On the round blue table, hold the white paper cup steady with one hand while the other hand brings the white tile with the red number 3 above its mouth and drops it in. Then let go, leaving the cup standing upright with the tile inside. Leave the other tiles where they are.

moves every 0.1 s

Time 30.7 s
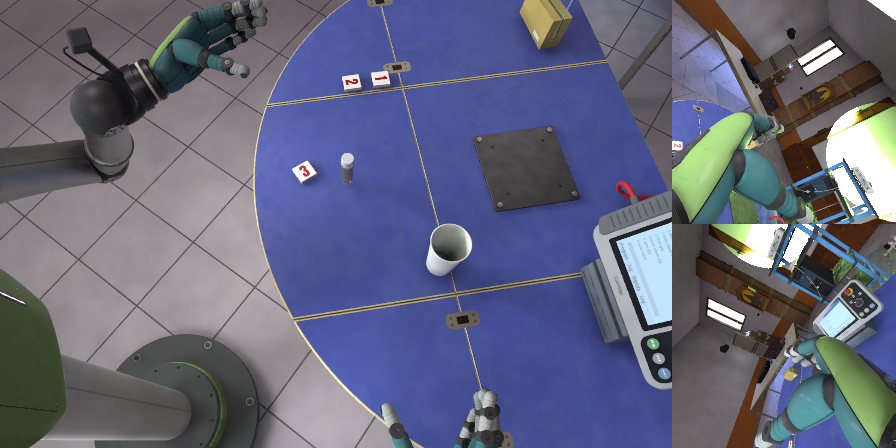C567 R528648258490484598599511512096t515488623i521606624m504606625r487607622l472604602e449714198 L469628374599486492491496401096t515512623i521394624m504394625r487393622l472396602e385710375

hold
Lm500502500
Li498500500m500519499r500511501l500502501
Li496500500m500544485r500542494l502524507
Li495500500m501556462r502564467l506554496
Lm502542456r503552448l507562468
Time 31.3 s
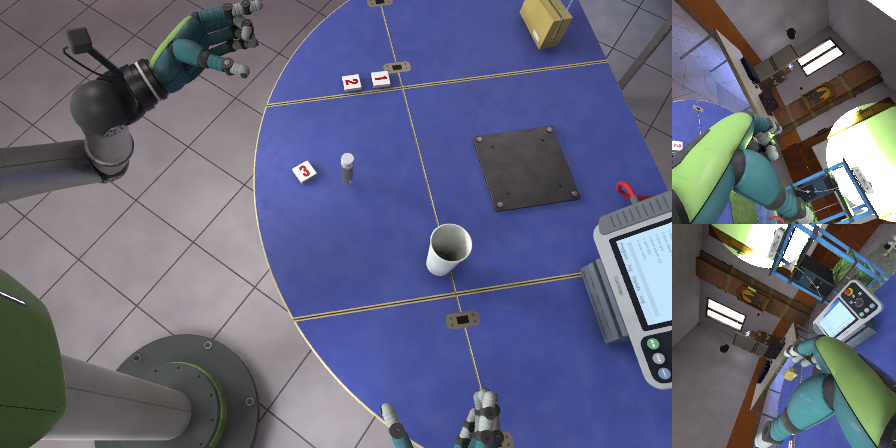C567 R528648258490484598599511512096t515488623i521606624m504606625r487607622l472604602e449714198 L469628374599486492491496401081t515512623i518394624m504438610r488436615l474421609e385710375

Li498500500m502519468r502524454l504539454
Lr501504475l502512462
Lm501501493
Li499501500m500500495r500500497
R501505503499500500500t500503501i500499500m500499500r500498500l500499501 L500506500500499501500t500494501i499506501l500500498
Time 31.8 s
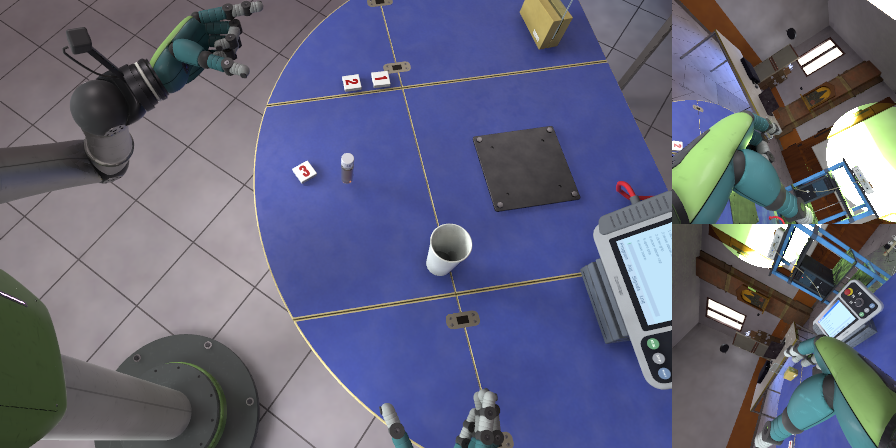C567 R528648258490484598599511512096t515488623i521606624m504606625r487607622l472604602e449714198 L469628374599486492491496400071t515512623i515396624m506456575r490460567l479461561e385710375

R503512508498501500500t500507502i500496501m500498500 L500516501500499503500t500489501i500511501
R506521514496501499500t500503501i500498501 L499528502499498506500t500488501i500514501r500500499
R508529518494502499500t500499500i500501500 L498537503499496508500t500487500i500511500e479512494
R510535521493503499500i500501500 L498544503498494511500t500494500i500506500e477512494
R510538524491503499500 L497549504498493513500t500495500i500503500e479512492
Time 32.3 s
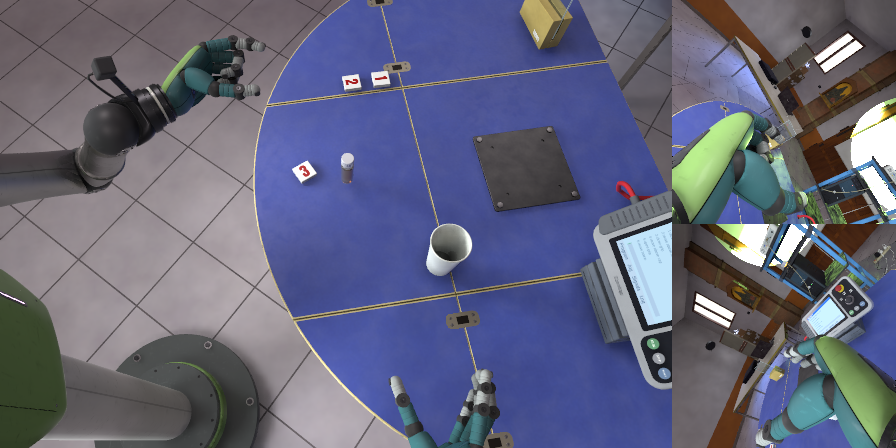C567 R532663267493494600599511508096t515490624i521604625m504605625r488605622l472603603e446717201 L469648376600500499499493400047t515496624i515412625m506456574r490460566l478461560e377715372

R511540524490503499500 L497551503498493515500t500494500i500506500m500500499l501500499e482511491
R511540524489504498500 L497551503498493516500t500498500i500501500m500501500l501500500e486509491
R511540524488504498500 L498550503498492517500m500500501e490507491
R510540524488504499500 L498549503497492517500m500500501e494506491
R510540524488504499500 L498548503497492517500e496506491
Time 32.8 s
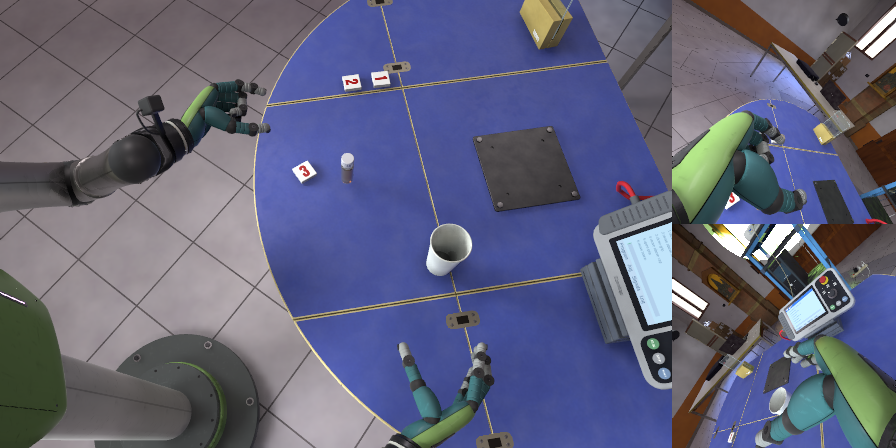C567 R538686280499515599600509499096t515490624i521604625m504604625r488605622l472603603e444719206 L467676378595530513516490402044t515493624i515413625m506457575r490460566l479461560e369720367

R510540525487504498500 L498548503498492517500e498505491
R511539525487504498500 L499548503498492517500e499505491
R511539525488504499500 L499548503497492517500e501504491
R511539526489504499500 L500550503497492517500e502504491
R511538528489504498500 L501551504498492516500e502504490
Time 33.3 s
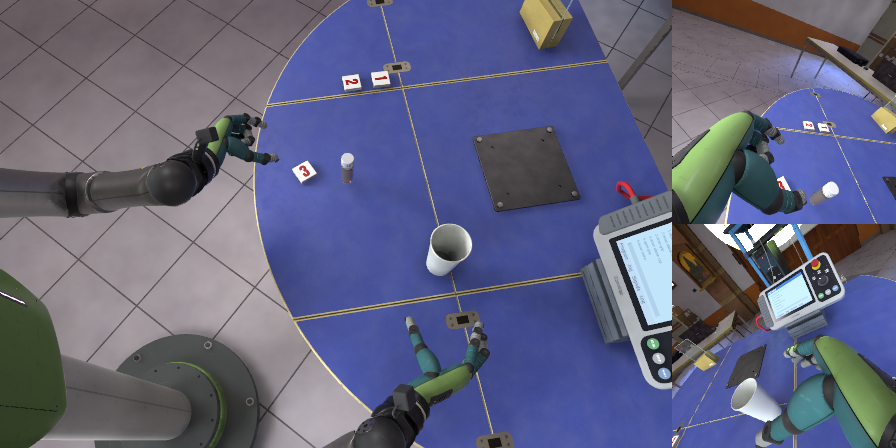C567 R544709294507537593599504491096t515490624i521604625m504604625r488605622l472603603e445720215 L466704380578558524533494406044t515494624i515413625m506457575r490460566l479461560e368723362

R510537529489504498500 L502551505498493515500e503504490
R510537530490503499500e507496517 L503551506498493514500e504503491
R509533529492503499500e512493510 L504548505498494512500e505503492
R508527525494502499500e513492507 L505540505498496510500
R506521522496501499500e512492506 L505532505499498506500
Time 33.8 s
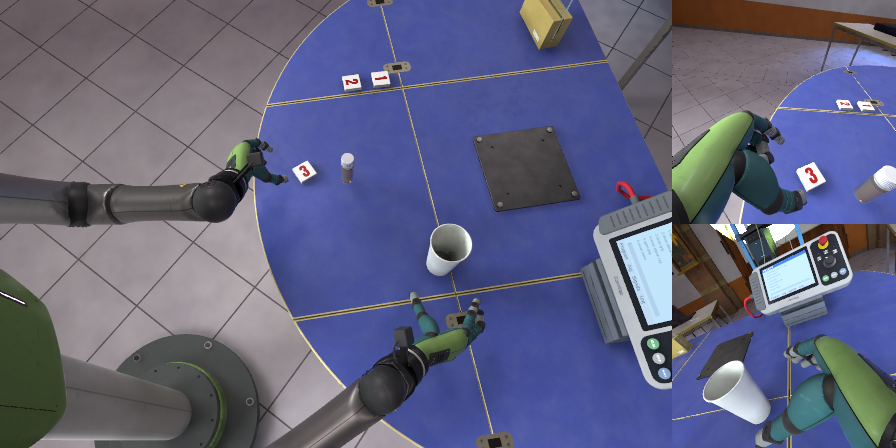C567 R549727309512550586599500486096t515490624i521604625m504604625r487605622l472603603e449718223 L468730384560575529544499410044t515494624i515413625m506457575r490460566l479461560e370725358

R506516518498501500500e510493508 L505525504500499503500
R504510513e505496509 L503518503
R502506510e502498508 L503511502
R501503505 L502506501
hold
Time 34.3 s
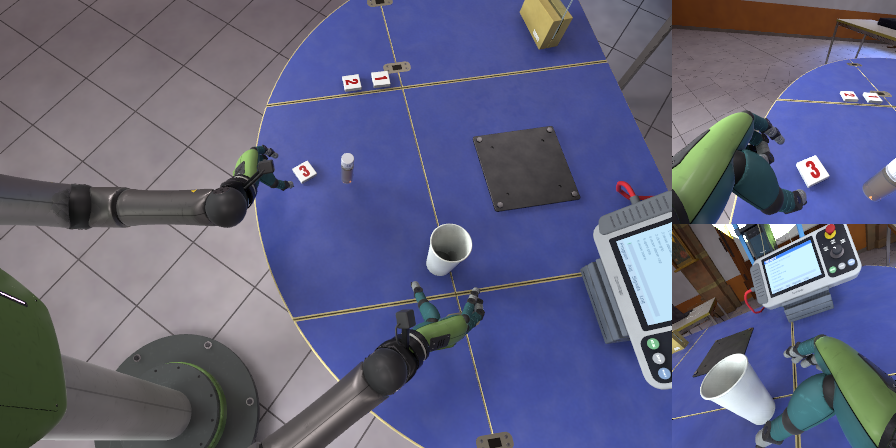C567 R551731314512551585599500485096t515490624i521604625m504604625r487605622l472603603e452715227 L469737385559575529544500410044t515494624i515413625m506457575r490460566l479461560e370725357

hold
R500500501 L500500501
R498503506 L505503503
R497505513 L510506506
R497507521 L515509508
R499506526500499499500 L519512510
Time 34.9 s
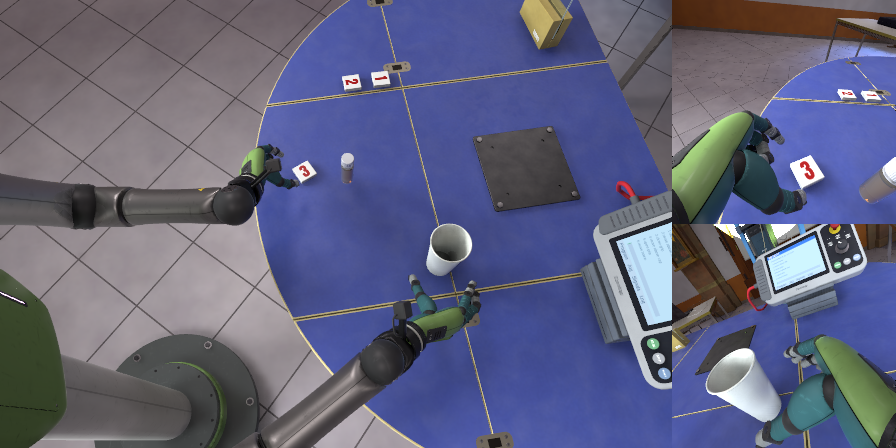C567 R550733318512551585599500485096t515490624i521604625m504604625r487605622l472603603e451715232 L472739387559576529544501410044t515494624i515413625m506457575r490460566l479461560e373725356

R501506529 L519516510
R503504529 L516517508500499500500
R502503524 L510516506
R502502518 L506514503
R502502511 L502510501
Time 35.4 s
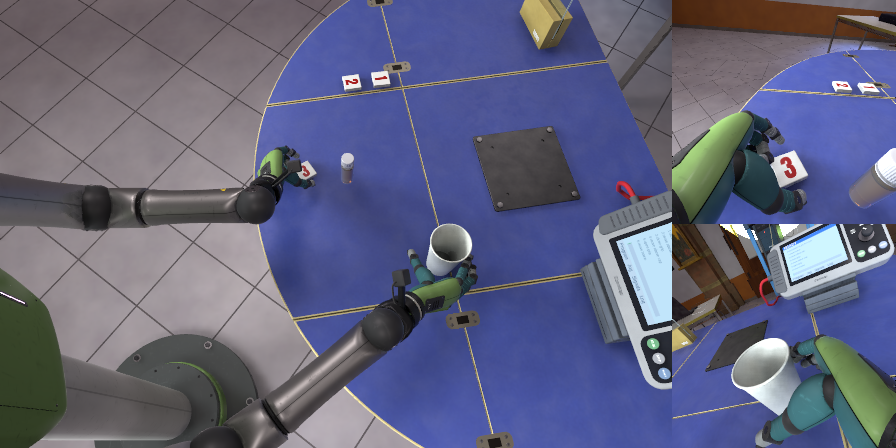C567 R551736333512551585599500486096t515490624i521604625m504604625r487605622l472603603e453711243 L481748391558576530545500411044t515494624i515413625m506457575r490460566l479461560e379724355

R501501508 L500506500
L500503500
R500499501 L500501500
hold
hold
Rt500505501i500498501m500497500r500497500
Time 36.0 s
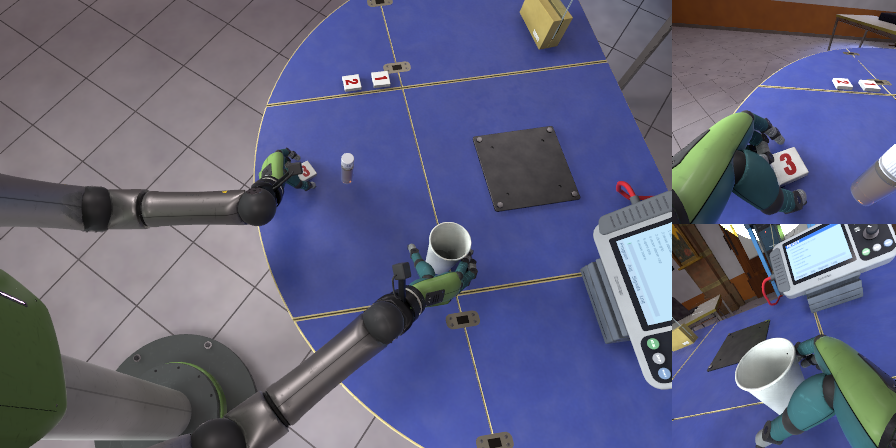C567 R551736335512551585599500486096t515490624i521604625m504604625r488605622l472603603e454710246 L481750391558576530545500411044t515494624i515413625m506457575r490460566l479461560e379724355

Rt500511501i500492501m500492500r500492500l500495502 L500502500
Rt500514501i500489501m500488500r500488500l500493504 L500504500
Rt500511500i500489500m500488500r500488500 L500505500e499499503
Rt500510499i500491499m500488500r500488500l500495503 L500505500t499500500
Rt500509499i500491499m500489500r500489500l501493503 L500499500
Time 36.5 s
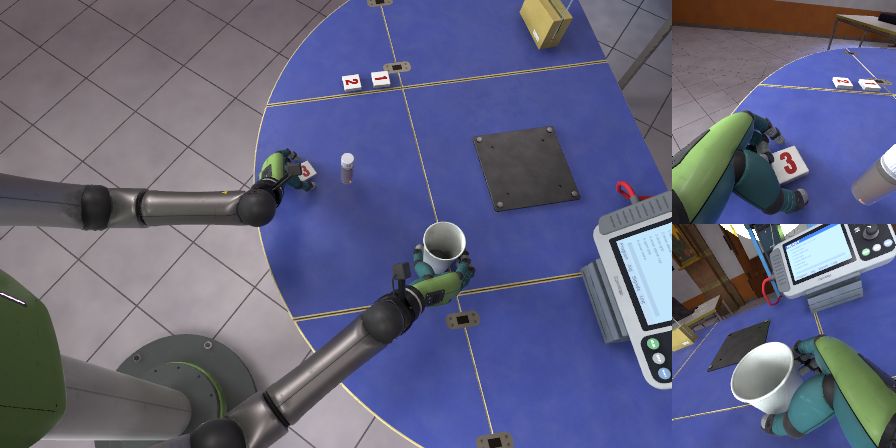C567 R551736335512551585599500486066t515507624i521588626m504588625r488588622l472595607e454710246 L481750391559575530545500411044t517494624i515413625m506457575r490460566l479461560e379724355

Rt500506500i500497500m500495500r500495500l501490503 L500499500
Rt500503500i500499500m500501500r500496500l500490502 Lt498500500
Rt500506500i500499500m500501500
Ri500498500m500499500
Ri500497500
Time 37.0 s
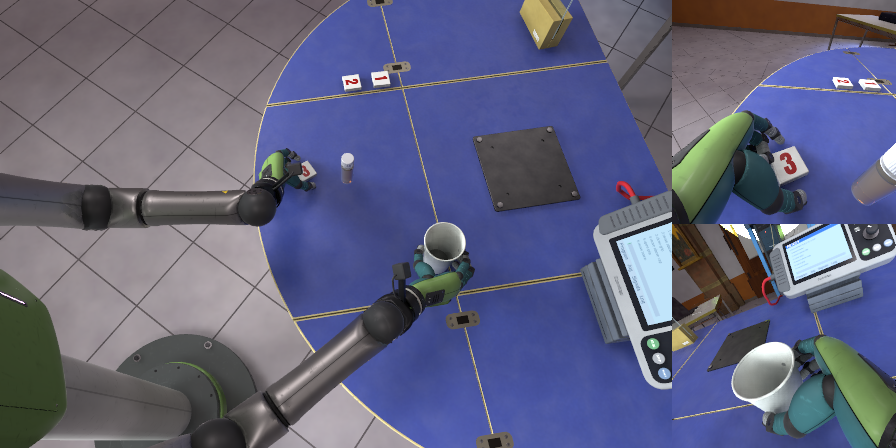C567 R551736335512551585599500486063t515509624i521588625m504587625r488582622l472584610e454710246 L481750391558576530545500411044t515494624i515413625m506457575r490460566l479461560e379724355

Rt500508500i500495500m500496499 Lt500494500i500506500e499502496
Rt500508500i500494500 Lt500489500i500512500
Rt500509500i500494500r500499500 Lt500488500i500513500
Ri500494500m500496500l500499500 L500500501500500500500t499489500i500511500
Lt499491500i500505500
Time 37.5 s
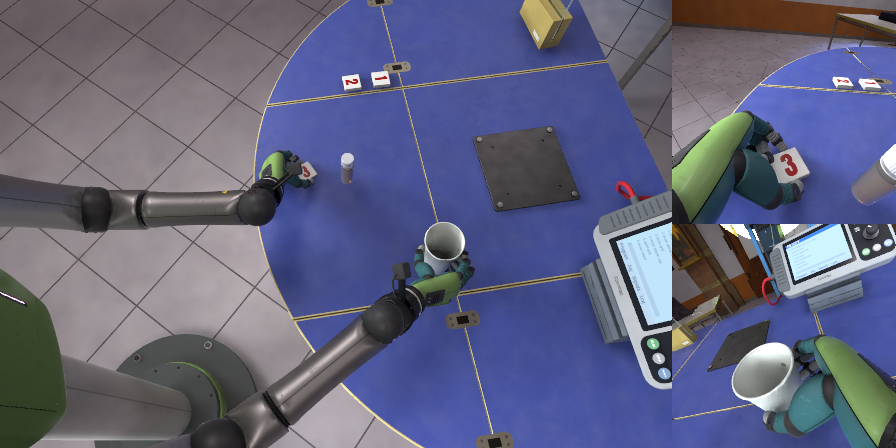C567 R551736335512551585599500486060t515511624i521587625m504586625r488582622l472583610e454710246 L481750391559576529545500411025t516482624i515427625m506457575r490460566l479461560e379724354

L500500500t499502500i500501500
Lt499499499i500505499m500500498r500500499l500500499
Lt500496499i501509498m500500497r500500497l500500497
Lt500494499i501508499m500500497
Rt501509499i500494500m500496500r500498500l500499500 Lt500491499i501508499m500500497r500500497
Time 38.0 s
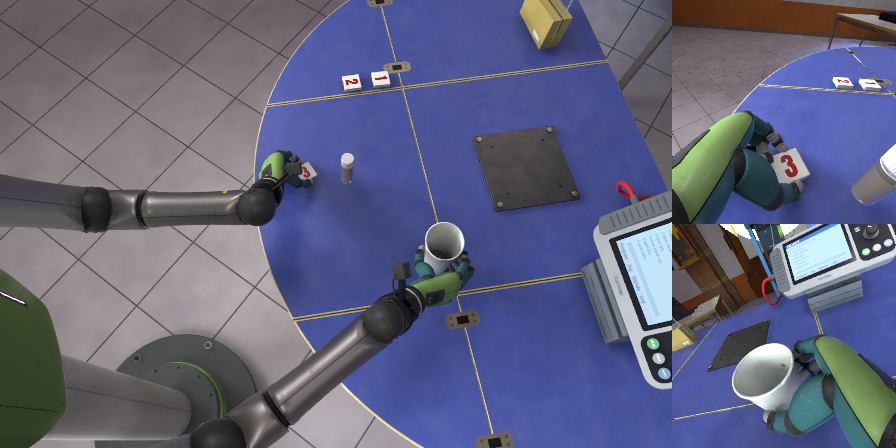C567 R551736335512551585599500486059t515511624i521586625m504585625r488581622l472583610e454710246 L481750391558576529545500411025t516483624i515429625m506456572r490460563l479461557e379724354

Lm500500497r500500497l501499497
Lm500500497
Lt500494499i500505499m500500497r500500497
L500495500m500500497r500499498l500500498
L501485500m500500497l500499498
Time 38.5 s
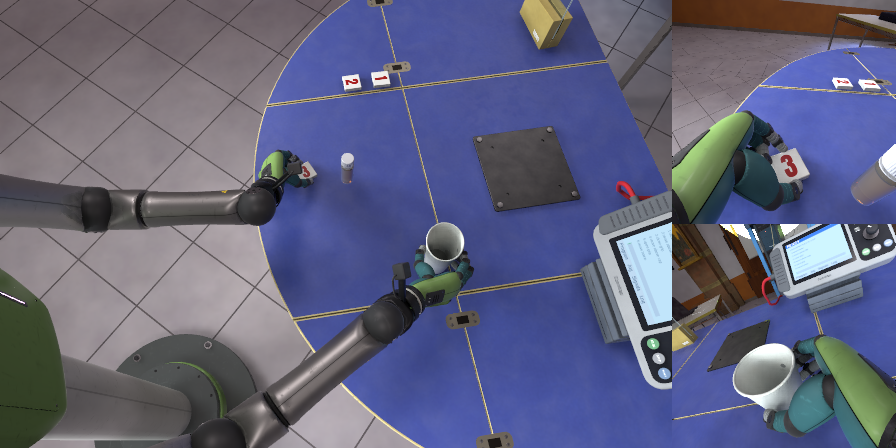C567 R551736335512551585599500486057t516513624i521585625m504584625r488580622l472582610e454710246 L481750391558576529545500411024t516482624i515429625m506456567r490460560l479460554e379724354

L503472498500501500500m500499498r500499499
L506463496500502500500i501506499r500499499
L512457492500506499500e512493508
L518454488500510499500r500499499e515491510
L523456484500513500500e518490508
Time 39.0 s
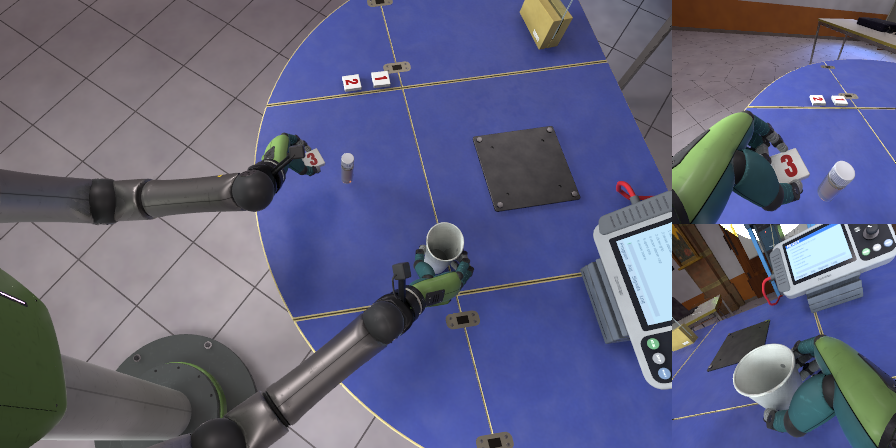C567 R551736335512551585599500486056t516513624i521585625m504584625r488580622l472582610e454710246 L487727387562575523534500406025t516482624i515429625m506455565r490458558l479459553e384721357

L528461479500516499500e520489505
Rt499507500 L533467476500517499500e521489504
L536473474500518499500e523488502
L538478473500519499500t501493499i501507499e522487503
L539483471499519499500t501491499i501508499m500500499r499499499l500500499e521482511
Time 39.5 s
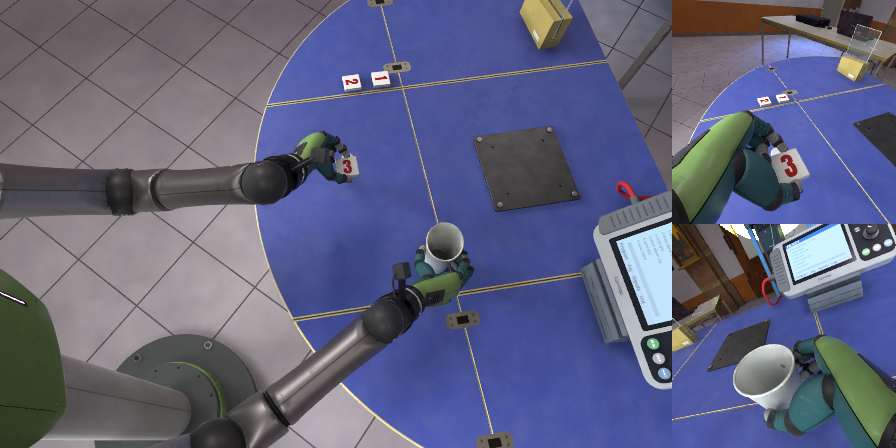C567 R551736335512551585599500486056t515513624i521584625m504584625r488580622l472582610e454710246 L506711372567574501502500400025t516482624i515429625m506455565r490458558l479459553e396714359

L540488471499519499500t501490499i501510498m500500498e521481510
L541492471500519498500t501488499i501511498r499499498e522480509
Rt500506499 L541496470500519498500t501487498i501513497e522479506
L542499471499518499500t501486498i501514497l500499499e523481499
Ri500496500 L543503469499517499500m500499499e525483490
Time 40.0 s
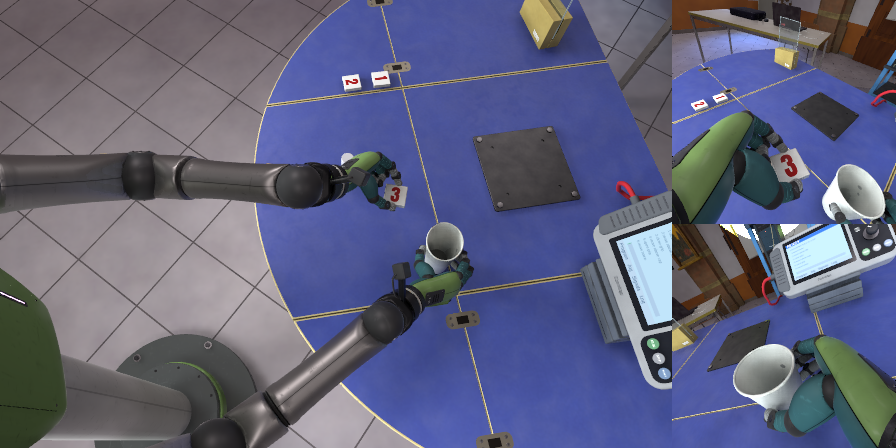C567 R551736335512551585599500486056t515513624i521584625m504584625r488580622l472582610e454710246 L529708355564573478467500405024t516481624i515429625m506455564r489457556l478458551e409703362

L542507469499515499500i502514497e525484485
L539510471500512499500
L534512475500509499500
L526512480500505499500
L519511485
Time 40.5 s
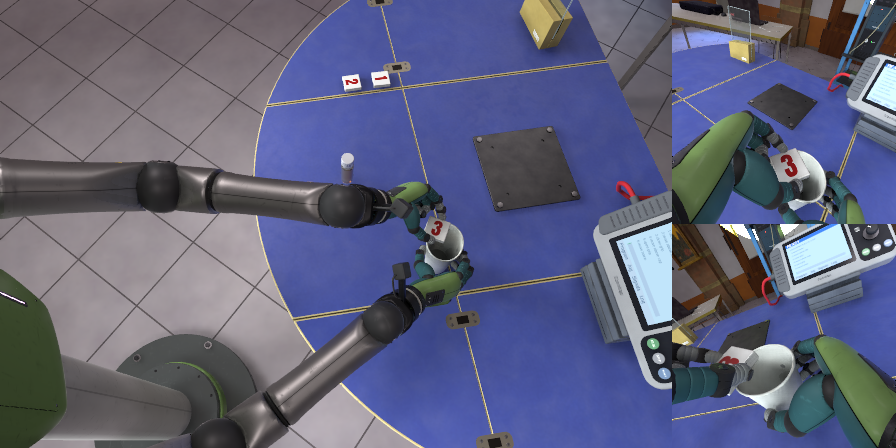C567 R551736335512551585599500486056t515513624i521584625m504584625r488580622l472582610e454710246 L547713341560572467451500413024t516481624i515429625m506455563r489457556l478458551e422695353

L514509489
Rt501505500 L509507493t501488498i501512498
L505503497t501493499i501507499
L502501499t501494499i501506499m500501501
Ri499497500 Lr500500501l501501501
Rm500498499 Lt500494499m500501502
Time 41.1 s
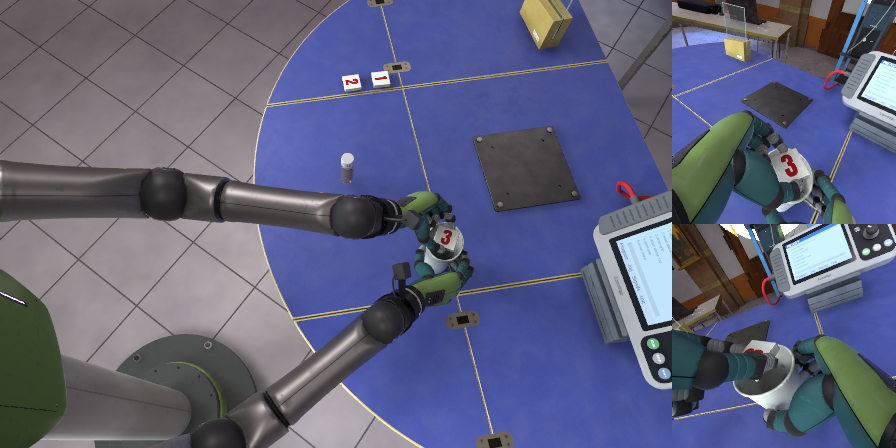C567 R551736335512551585599500486056t515513624i521584625m504583625r488579622l472582610e454710246 L551716338561572467452500412025t516482624i515429626m506455563r489457556l478458551e425693348

Rt500506500
Rt500508500i500495500m500497500r500498500l500498500 Lt500497500i500503500
Ri500494500 Lt500499500i500499500m500500499r500500499l500499499
Rt500509499m500496500 Lt500501500
Lt500502500i500498500
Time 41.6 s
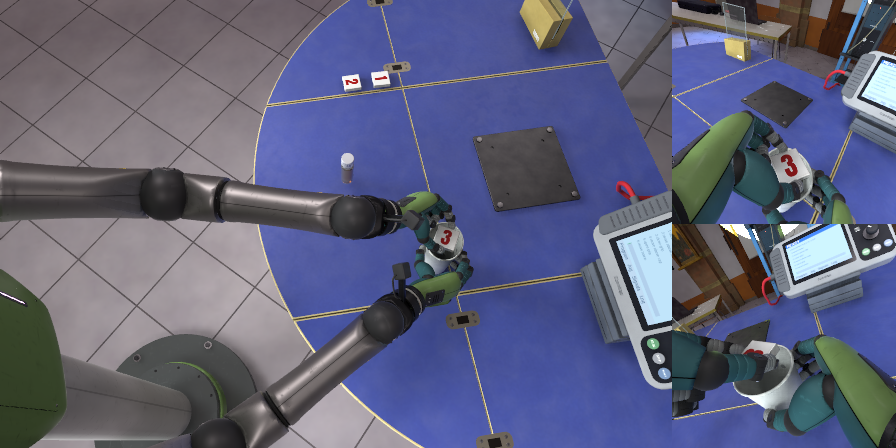C567 R551736335512551585599500486056t515513625i521584625m504583625r488578622l472580610e454710246 L551716338561572467452500412026t516483624i515427626m506456564r490457556l478458551e425693348

Ri500495500 Lt500503500i500498500
Rt499507499i500496500 Lt500503500i500497500
Rt499506500i500497500m501498500 Lt500507500i500491500m500500504r500500503l500501501
Rt499505500 Lt499504500m500500506r500501503l501503503
Rt500504500 Lm500501507r500503504l501502506
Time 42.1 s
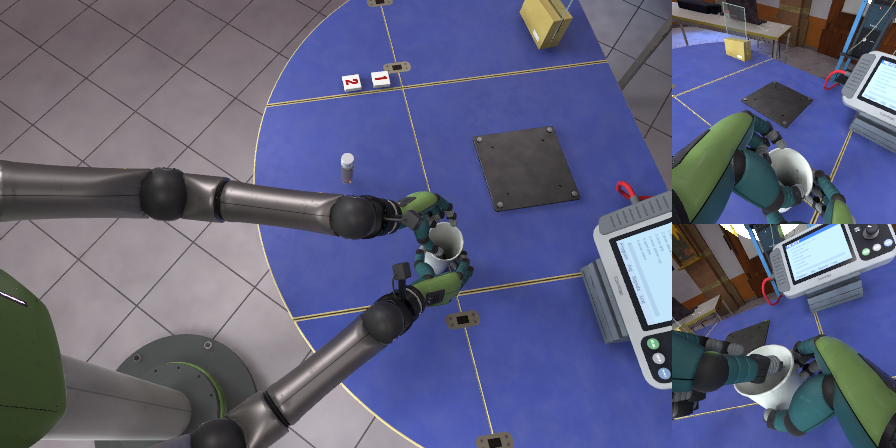C567 R551736335512551585599500486056t515513624i521584625m504583626r488578622l472580610e454710246 L551716338561572467452500412034t516488624i515421626m506456565r490458558l478458551e425693348

Rm500498499 Lm500500506r500502506l500500504
Lm500500505r500500504l500500503
Rt500506500 Lm500500503r500500504l500500502
Rt500507500i500496500
Rt500508499m500497500 Lr500500502l500500502
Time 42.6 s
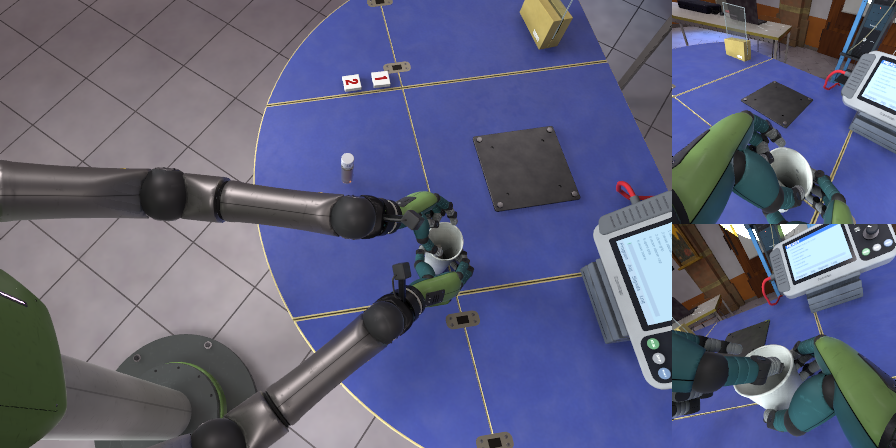C567 R551736335512551585599500486056t515513625i521584625m504583625r488578622l472580610e454710246 L551716338561572467452500412037t515489624i515418626m506456574r490460565l478460558e425693348

Rt500509499i500495500
Rt500504500i500497500m500498500 L499497500r500500501
Rt500499500i500499500m500500499 L497492502
Ri500501500m500501500r500501500l500501500 L494487505l501501501
Rt500498500i500502500m500502500r500502500l500502500 L492482507
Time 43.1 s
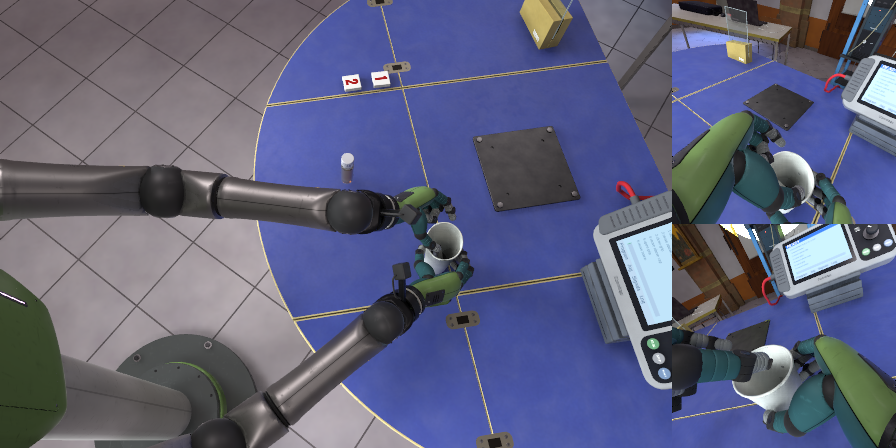C567 R551736335512551585599500486058t515511624i521585625m504584625r488578622l472580610e454710246 L549711339561572467452500412037t515489624i515418626m506456574r490460566l478461559e424694349

Rt500498500i500503500m500503500r500503500l500503500 L489479510e494500517
Rt500497500i500503500m500503500r500504500l500503500 L486479512
Rt500491500i500508500m500508500r500513500l500511498 L484480515
Rt500486500i500513500m500513500r500517500l500515496 L483481516
R499499496t500483499i500516499m500517500r500519500l500517494 L483482517
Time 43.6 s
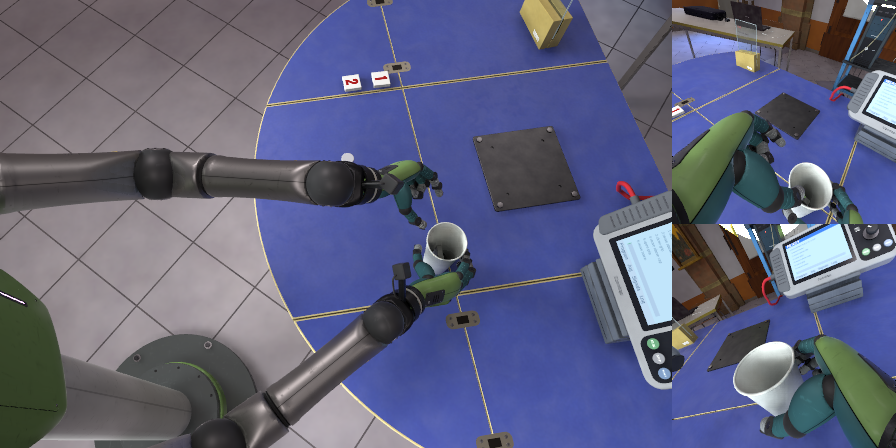C567 R551736335512551585599500486076t515503625i521594626m504592625r488591622l472591608e454710245 L541701346561572467452501412037t515489624i515417626m506456574r490460566l479461560e420694358

R498498488t500486499i500512499m500513500r500515499l500512495 L482483517
R497497478i500505499 L483485516
R496495470 L485487514
R495492464r500501500l500501499 L488489512
R495489461e500507457 L491492509
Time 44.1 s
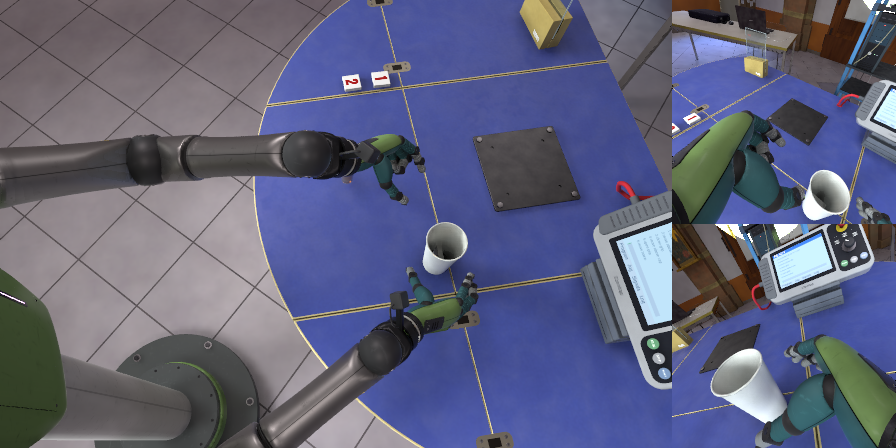C567 R549732320512551585599500486096t515489623i521605625m504605625r488606621l472602603e451715234 L532693354561572467452500412037t515489624i515417626m506456574r490460566l479461560e414695366

R495487464e502503456 L494495507
R495487469e500501465 L496497505
R495487476 L497498503
R498489481
R499492486
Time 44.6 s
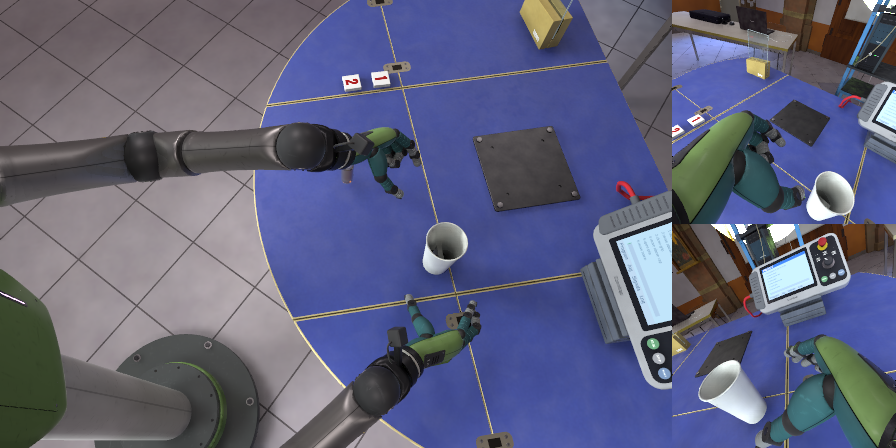C567 R547726306512551585599500486096t515489623i521605624m504605625r488606621l473601604e451716217 L531692356561572467452500412037t515489624i515417626m506456574r490460566l479461560e413695368

R499495492
R499497496
hold
hold
hold
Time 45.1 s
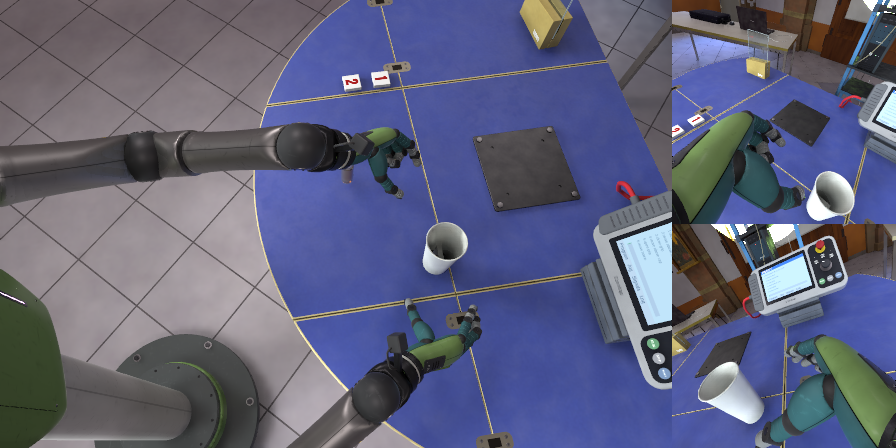C567 R547725304512551585599500486096t515489623i521605624m504605625r488606621l473601604e450716215 L531692356561572467452500412037t515489624i515417626m506456574r490460566l479461560e413695368

hold
hold
hold
hold
hold
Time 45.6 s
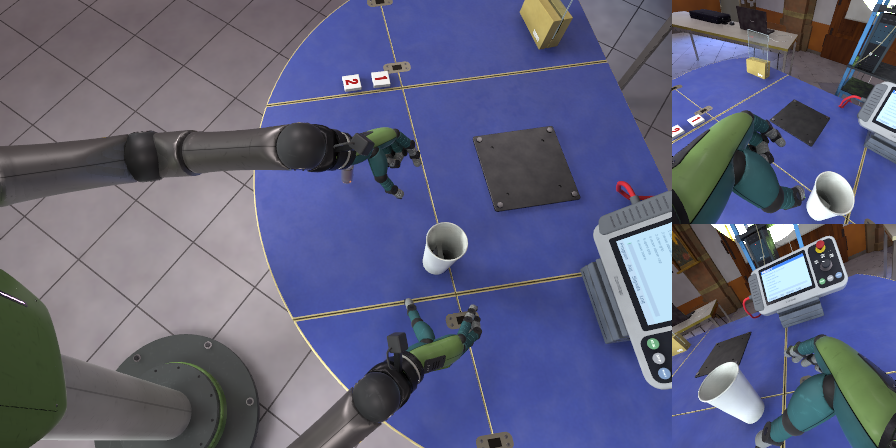C567 R547725304512551585599500486096t515489623i521605624m504605625r488606621l473601604e451716215 L531692356561572467452500412037t515489624i515417626m506456574r490460566l479461560e413695368

done
